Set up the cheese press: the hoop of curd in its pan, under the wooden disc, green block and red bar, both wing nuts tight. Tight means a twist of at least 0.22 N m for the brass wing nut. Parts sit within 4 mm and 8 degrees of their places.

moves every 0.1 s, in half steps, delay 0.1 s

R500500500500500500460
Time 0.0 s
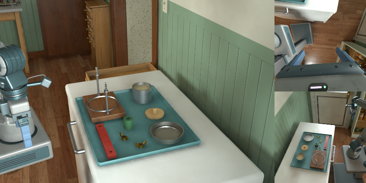C527 R415639450501600499547499412110e345578503

R503492502500498500460
R508480506500496500460
R521478519500492500460
R537486537500486500461
R555500554500480500500
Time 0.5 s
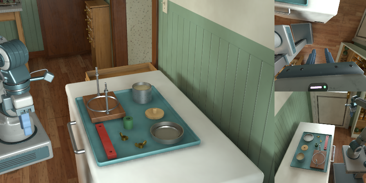C527 R418636452501600499551499414017e346578504

R567514566500474500500
R574526571500472500500
R575534573500472500500
R574538571500470500500
R572540570500470500500
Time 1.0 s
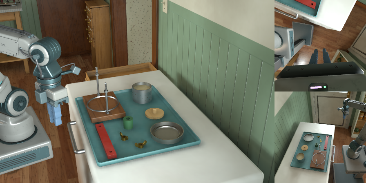C527 R439642472500600499572499431016e356576502

R572542570500470500500
R572542570501470498500
R572542570501470498500
R572542570500472500500
R574540571500472500500
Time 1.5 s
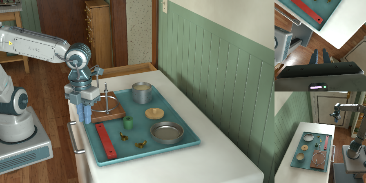C527 R456653489500600499587499451016e368578497

R574540571501470498500
R570542569501470498500
R572542570500470500500
R574540571500470500500
R572540570500470500500
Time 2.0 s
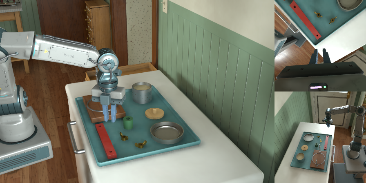C527 R476664508500600500597500476016e389584491

R570542569501472498500
R572542570501472498500
R572544570500470500500
R572546570498470499500
R569550568500470497500
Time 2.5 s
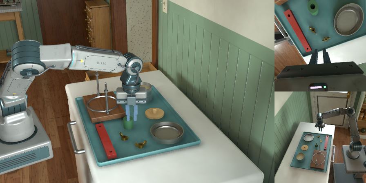C527 R495675526499600500600501503016e415595491

R566554565501470498500
R559558557500474500500
R548560546500478500500
R530552529501484498500
R516538515501490498500
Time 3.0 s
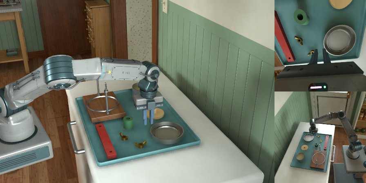C527 R511690541499600500596501527016e436610498

R506522505
hold
hold
hold
hold
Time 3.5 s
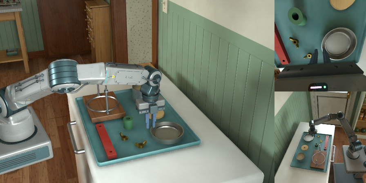C527 R512694542500600500595500530016e439614499

R504512501500498500500
R507526501
R507542501
R504548501e513518503
R502542501
R499528502
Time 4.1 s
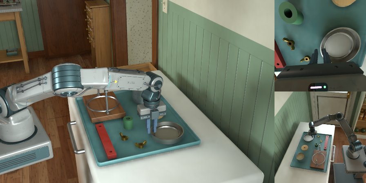C527 R513702542500600500595500531016e442618499

R498514499
hold
hold
hold
R500500500500500500484
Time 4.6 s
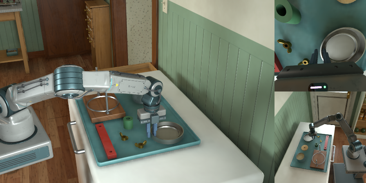C527 R513706542500600500595500531016e442619499

hold
hold
hold
R500494500
R500478500
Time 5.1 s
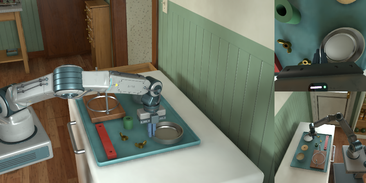C527 R513706542501600500595499531004e442619499

R498458506
R493434515
R482420532
R472420554
R461434574
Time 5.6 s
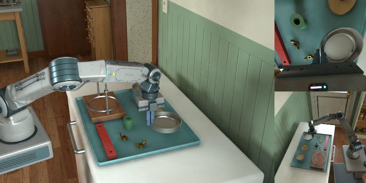C527 R511691547500600500595500530004e440613501

R456448585
R452462589
R450474595
R450482595e497468546
R445486594e497470549
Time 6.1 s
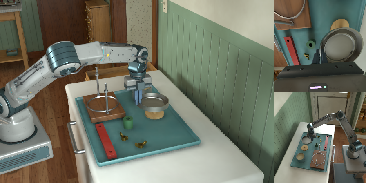C527 R499680571500600500595500531004e437603510

R439486592
R433488587
R427488580
R417490569
R408490557
